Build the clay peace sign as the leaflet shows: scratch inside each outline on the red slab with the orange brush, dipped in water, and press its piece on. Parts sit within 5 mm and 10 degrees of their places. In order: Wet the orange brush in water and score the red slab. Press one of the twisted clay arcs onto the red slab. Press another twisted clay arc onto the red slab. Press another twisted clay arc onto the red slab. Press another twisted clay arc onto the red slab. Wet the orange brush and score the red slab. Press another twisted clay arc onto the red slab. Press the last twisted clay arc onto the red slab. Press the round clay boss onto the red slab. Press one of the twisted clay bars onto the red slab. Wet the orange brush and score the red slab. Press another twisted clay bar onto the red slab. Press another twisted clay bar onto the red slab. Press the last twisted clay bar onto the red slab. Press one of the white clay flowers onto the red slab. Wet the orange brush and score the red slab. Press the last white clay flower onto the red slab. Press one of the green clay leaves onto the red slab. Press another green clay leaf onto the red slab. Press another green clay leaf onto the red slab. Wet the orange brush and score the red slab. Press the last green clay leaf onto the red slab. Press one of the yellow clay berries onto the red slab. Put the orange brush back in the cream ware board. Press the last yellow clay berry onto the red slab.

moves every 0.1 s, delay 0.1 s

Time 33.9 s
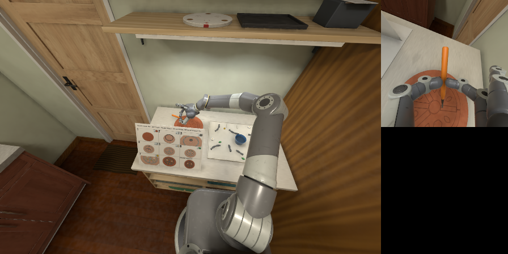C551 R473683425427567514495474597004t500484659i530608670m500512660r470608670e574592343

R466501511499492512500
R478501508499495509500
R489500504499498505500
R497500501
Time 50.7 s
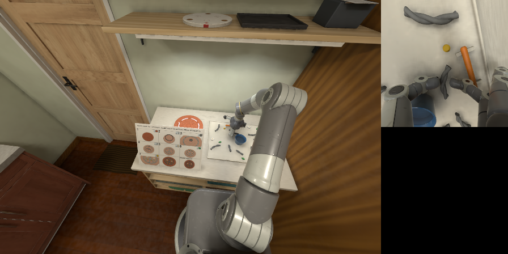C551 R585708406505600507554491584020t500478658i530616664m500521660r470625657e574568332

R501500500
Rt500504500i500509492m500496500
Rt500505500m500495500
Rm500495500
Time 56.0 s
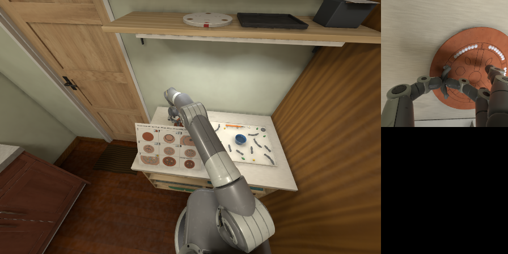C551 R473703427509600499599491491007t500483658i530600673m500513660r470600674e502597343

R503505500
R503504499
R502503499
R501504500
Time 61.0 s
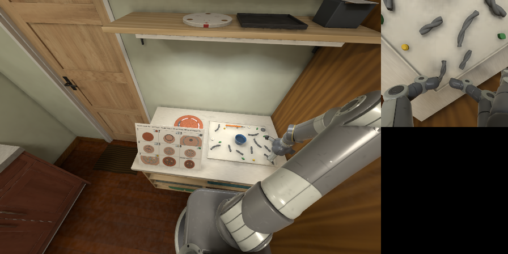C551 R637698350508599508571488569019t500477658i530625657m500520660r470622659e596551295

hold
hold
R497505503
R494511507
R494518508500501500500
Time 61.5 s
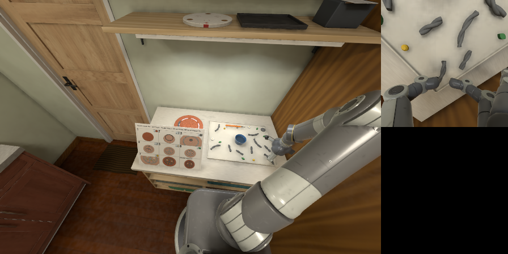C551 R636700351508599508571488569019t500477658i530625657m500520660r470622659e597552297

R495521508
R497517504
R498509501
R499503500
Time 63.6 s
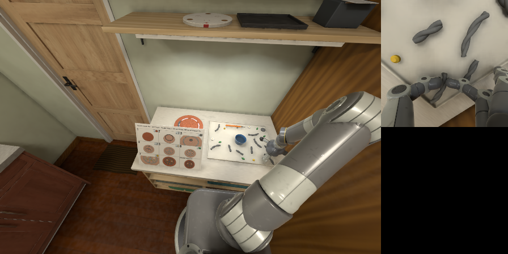C551 R634708353509599508572488568007t500483658i530611668m500513660r470612667e598557302

R500496500r500497502
R500490500i500494503r500497502
R499480500r500496502
R497470501500499500500i500496502r500497502
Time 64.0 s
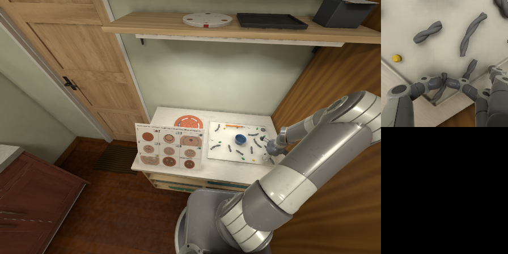C551 R634705353509599508572488568007t500483658i530603672m500513660r470609670e596554300

R489469506500497500500
R477478513500493500500r500497501
R465489520500490500500r500499500
R457497525499488500500
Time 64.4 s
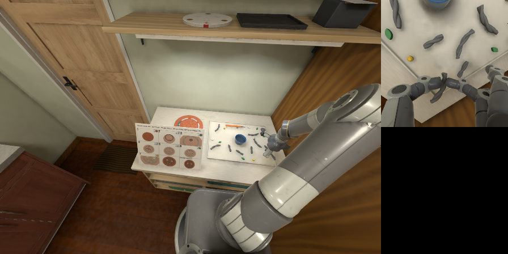C551 R627693357508599510566487574007t500483658i530601673m500513660r470604672e589547298

R451499528499486500500i500499500r500497501
R449500529500485500500e486500514
R449500529500485500500
R449500528500485501500
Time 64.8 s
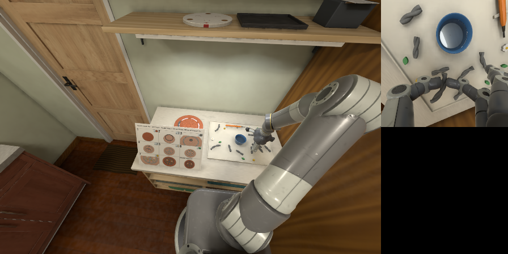C551 R606693369507599511549488586007t500483658i530599674m500513660r470601673e582547305

R449500529500485501500
R449500529500485500500
R450500528500485500500
R450500528501485500500
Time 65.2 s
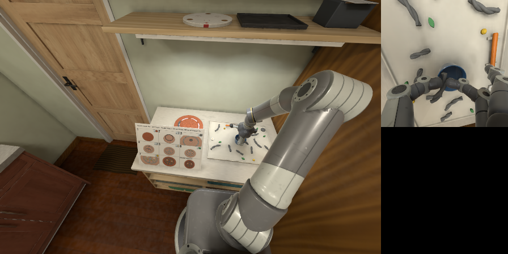C551 R583693382504599511528488595007t500483658i530599674m500513660r470601673e575549313

R449500529501485501500
R449501529500485501500
R450502529500485500500
R450502529501486500500e486514520
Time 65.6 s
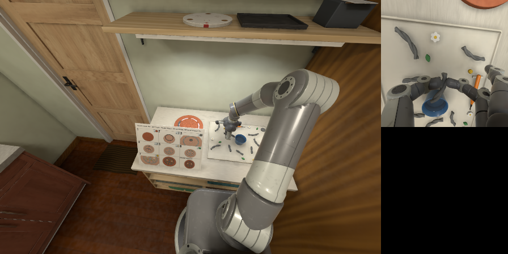C551 R561694395500599512505488599007t500483658i530600674m500513660r470601673e567553322

R450502528501486500500e486516520
R450503528501485500500e484518522
R449504529500485500500
R449504529500485500500
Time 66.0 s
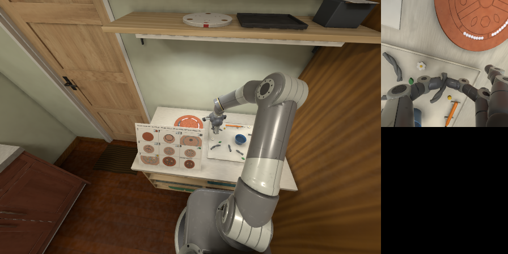C551 R538695408498599512483488598007t500483658i530600674m500513660r470601673e560561331

R450504528501486500500
R450503528501485501500
R449504528501485501500
R450505529501486500500
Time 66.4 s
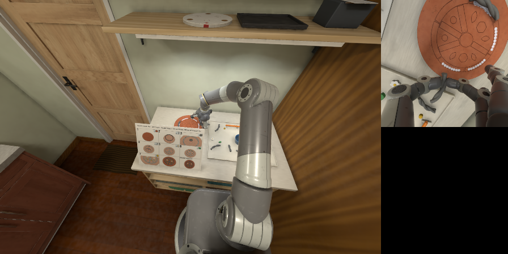C551 R516697421495599511461488591007t500483658i530600674m500513660r470601673e551573341

R449504529501486500500
R449503529501485500500
R453504527501486500500
R458504524501488500500
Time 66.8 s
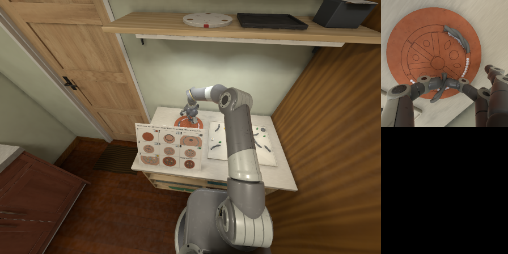C551 R493698434493599509441488580007t500483658i530600674m500513660r470601673e536589349

R467503519501490500500
R478501513501493501500
R489500507501497501500
hold
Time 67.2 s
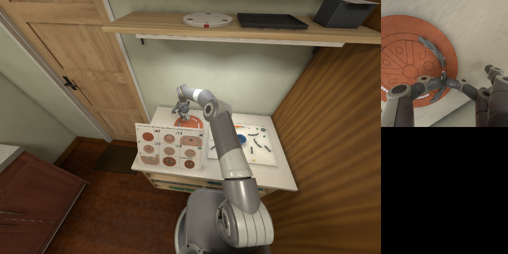C551 R481700441491599508432488572007t500483658i530600674m500513660r470601673e527600351

R500500500501500500500
hold
R500500500
hold
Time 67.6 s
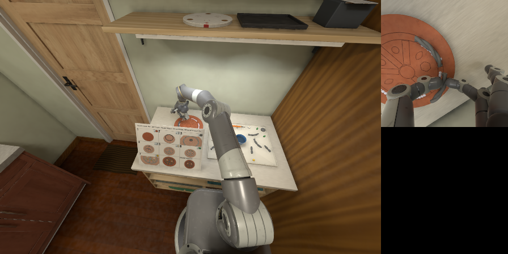C551 R480700441491599509431488572007t500483658i530600674m500513660r470601673e527599351

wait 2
R501504500
R501508500
R500510500
R500509500
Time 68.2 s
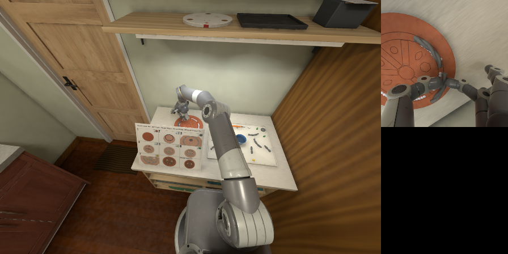C551 R480702441491599509431488572007t500483658i530600674m500513660r470601673e527601351

R501507498
R501505497
R501503498
R501503499
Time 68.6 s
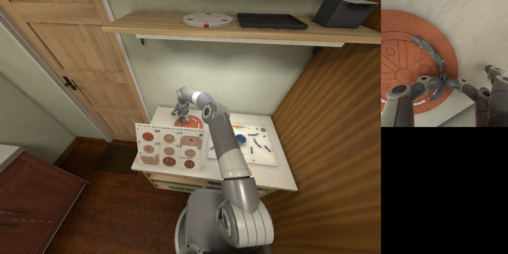C551 R480705441491599509431488572007t500483658i530600674m500513660r470601673e527601351

R501504499
R500505499
R500503500
hold
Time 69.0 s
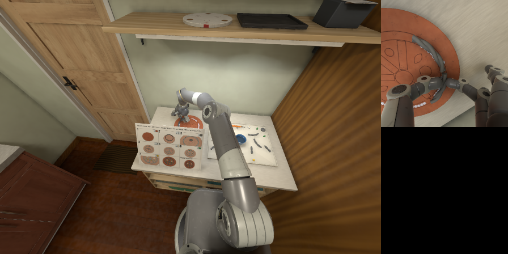C551 R481706441491599509431487572007t500483658i530600674m500513660r470601673e527602352

hold
R500502500t500501499m500497498
R500501500t500500501m500499500
Rt500498500m500502500
R500499500t500497500m500503500
R500495500t500495500m500505500
R502489499500499500500t500499500i500502499m500501500r500502499
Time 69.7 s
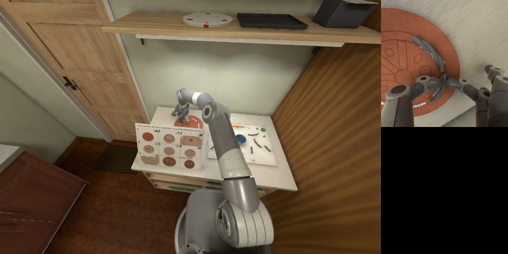C551 R481706440491599509431488572012t500480658i530600674m500516660r470601673e527601351

R509482497t500497500i500512493m500505500r500512493e511485499
R519480494499498499500i500519489r500518489e519481497
R535487491499497499500i500519488r500518488
R546496487499496499500i500513491r500513491
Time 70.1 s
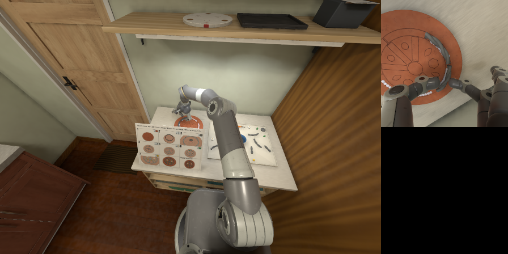C551 R489698438492599508429488569019t500478658i530617664m500520660r470616664e536593350

R553499485498496499500i500507494r500508494
R556499483498496499500
R556499483498495499500i500503497r500502498
R556499484498495499500
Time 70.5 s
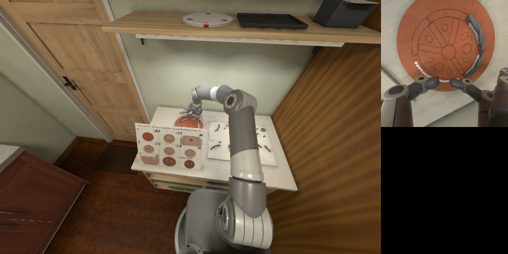C551 R513698431493600506424491564020t500477658i530624658m500520660r470623659e552583346

R556500484499496499500r500503498
R556500484499496499500r500504496
R556499484498495499500r500503497e534492487
R556499485498495498500r500501499e532494487
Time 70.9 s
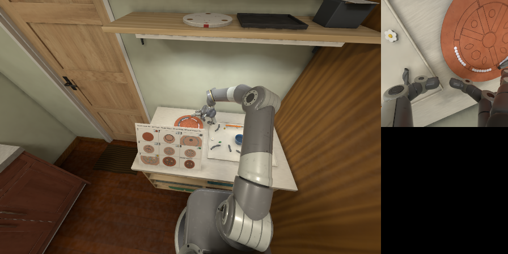C551 R538698424494600505419492559020t500477658i530624657m500520660r470625657e567577340

R551500485499496498500
R544500487499497499500
R531500491499498499500
R520500495499498499500
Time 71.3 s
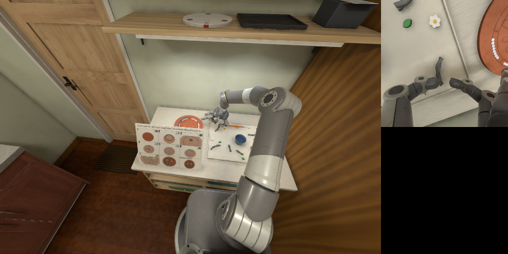C551 R557698418495600504416494554020t500477658i530624657m500520660r470625657e577575335

R509500498
hold
hold
hold
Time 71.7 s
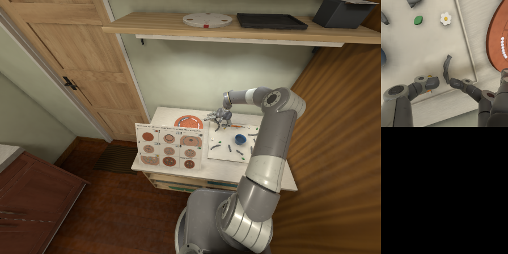C551 R560698417496600503416495554020t500477658i530624657m500520660r470625657e578575334

hold
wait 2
R497505499
R494511498500499500500
R494518498500498500500
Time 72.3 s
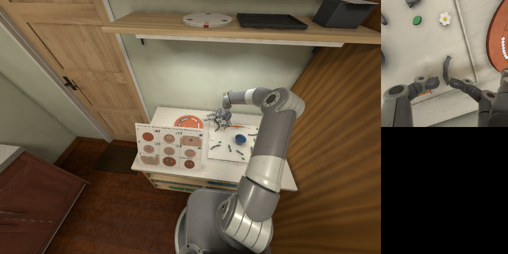C551 R558701417496600503415495553020t500477658i530624657m500520660r470625657e578576335

R495521499500498500500
R497517499
R499509500
hold
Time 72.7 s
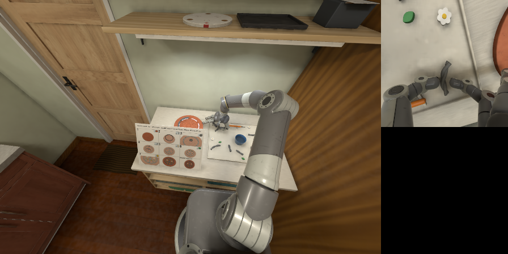C551 R557708416496600502414495552020t500477658i530624657m500520660r470625657e577580337

R500501500
Rt500504500m500495500
Rt500505500
Rm500495500
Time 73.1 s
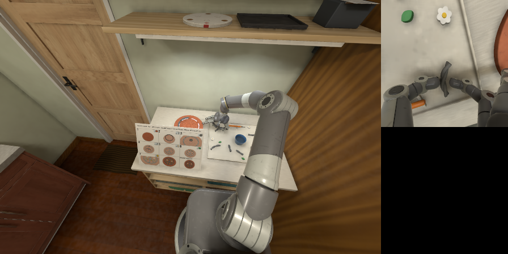C551 R557708417496600503415495552015t500480658i530624657m500517660r470625657e577580337

Rt500504500m500494500
Rt500503500m500495500
Rt500503500m500494500
Rt500499500m500498499
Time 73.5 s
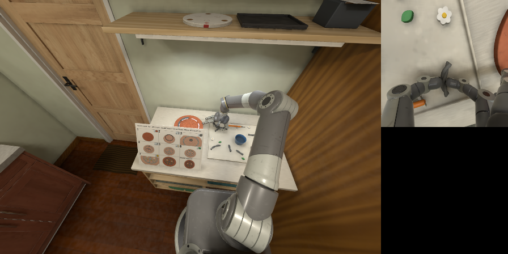C551 R557708417496600503415495552007t500483658i530624657m500513661r470625657e577580337

Rt500501498i500497503m500496497r500496503
Rt500502498i500493506m500495496r500493506
Rt500504498m500495497r500493506
Ri500492506r500492506
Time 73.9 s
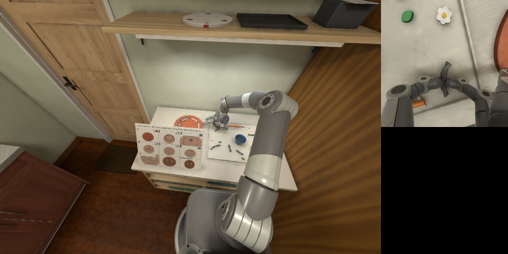C551 R557708417496600503415495552007t500482658i530619662m500512660r470619661e577580337

Ri500492506r500492506
Ri500492506r500492506
Ri500492505r500492505
Ri500492505r500492505
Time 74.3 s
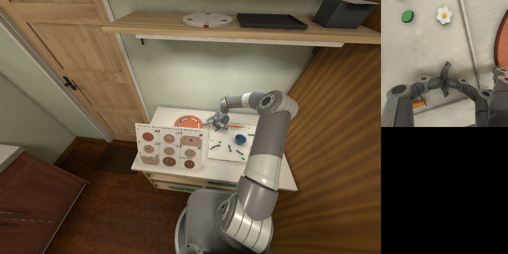C551 R557708417496600503415495552007t500482658i530610668m500512660r470610668e577580337

R500499500
R500493500i500494504r500493504
R499486500500499500500
R494481503500494500500
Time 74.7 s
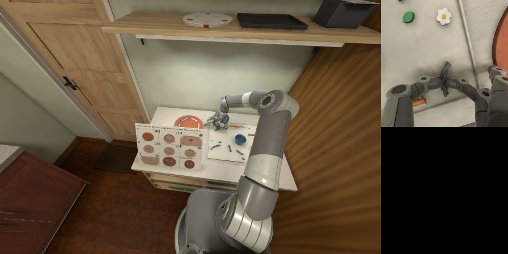C551 R557705417496600503414495551007t500482658i530603673m500512660r470603672e577578336

R486480507500488500500i500499500r500497502
R475488513499479499500
R466497517499471499500
R460501521500466499500i500498501m500495498r500499500
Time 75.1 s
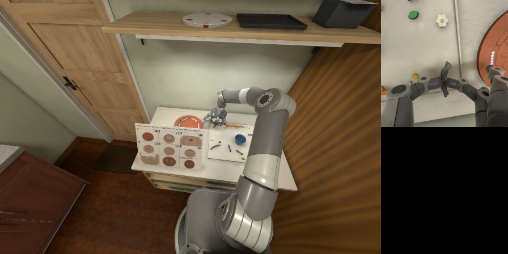C551 R546699422496600501403495522007t500482658i530602673m500512660r470600674e572580339

R459500522500464499500
R457500522500463499500e474526518
R457501522501463499500
R458501522501463499500
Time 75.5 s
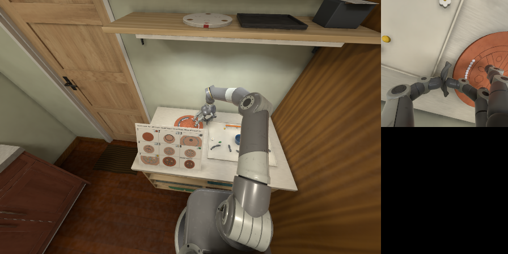C551 R528700431497600498406497467007t500482658i530600674m500513661r470600674e560591347

R459500521501464499500
R462500519501467499500
R468501517501472500500
R478500512501480500500
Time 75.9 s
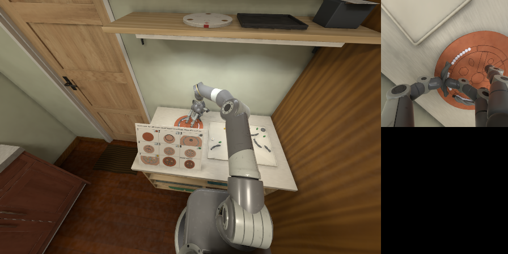C551 R512700440499600498434497425007t500482658i530600674m500513661r470600674e544602352

R487500507501488500500
R494499503501495500500
R498500501
hold
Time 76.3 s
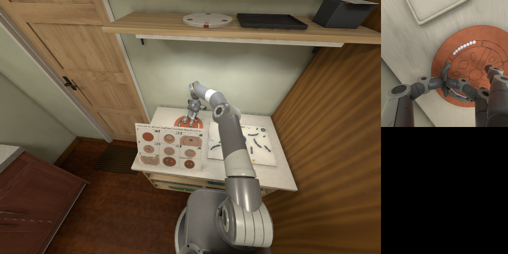C551 R508700442499600498442498418007t500482658i530600674m500513661r470600674e540605353

hold
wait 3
R500504500
R500509500
R500511500
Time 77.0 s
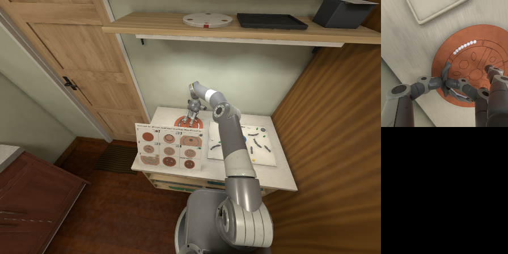C551 R508701442499600499442498418007t500482658i530600674m500513661r470600674e540607353

R500509500
R500506499
R499504498
R499504498
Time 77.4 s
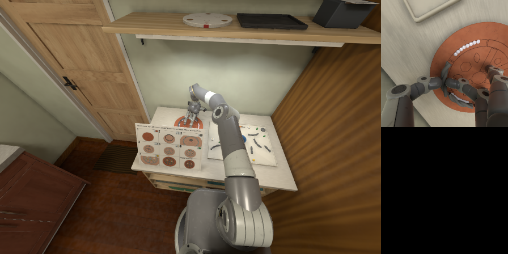C551 R508705442499600498442498418007t500482658i530600674m500513661r470600674e540608353

R499504498
R499506499
R499507499
R499507499
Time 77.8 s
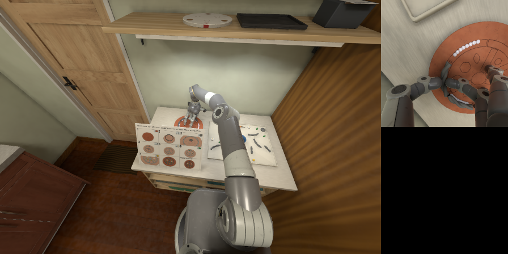C551 R507705442498600498442497419007t500482658i530600674m500513661r470600674e539609354

hold
hold
R499505500500499499500
R499504500498499501500
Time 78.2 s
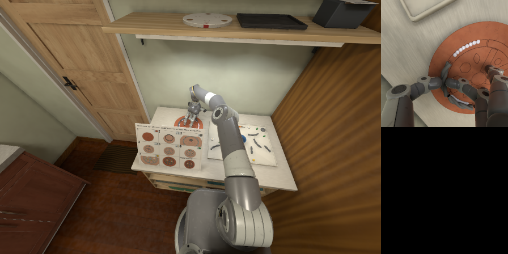C551 R507706442497600496442495419007t500482658i530599674m500513661r470600674e538611354

R500504501498499502500
R500503501498499502500
R500503500498500501500
R499503500
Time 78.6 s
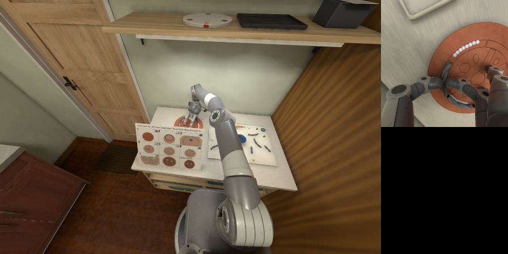C551 R507706442494599492443490419007t500483658i530600674m500513661r470600674e536616354

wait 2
R499502500t500502499m500497499
R499501500t500499500m500499500
Rt500498500m500501500
R499500500t500497500m500503500
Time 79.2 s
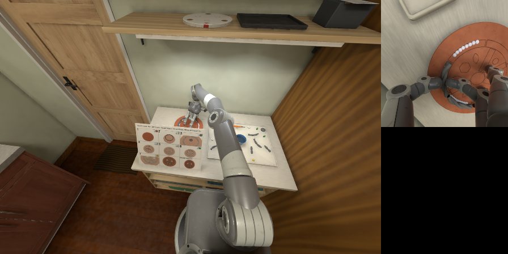C551 R507706441494599491443489419008t500482658i530600674m500513661r470600674e536617354

R500496500t500496500m500505500
R501490499t500499500m500501500
R503482495500504500500t500496500i500510494m500506500r500510494
R506479490500509500500t500498500i500516490m500504500r500515491
